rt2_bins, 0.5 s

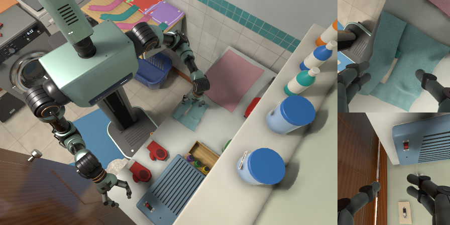R 511 -259 1094, 77 0 -64, 0 100 0, 45, tips 0 -32 145, 12 31 146, -12 30 146. L 326 359 925, -6 -6 -100, 79 60 -9, 77, tips 0 46 146, 12 -49 147, -12 -47 147. Base. Camera 611 -73 2033, -28 24 -93, 64 77 0

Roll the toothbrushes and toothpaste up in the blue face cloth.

0 128 128 128 128 128 128 163 128 128 128 128 128 128 128 128 128 126 128 109 115 151 153 119 128 126 128 128 131 128 128 131 128 128 128 128
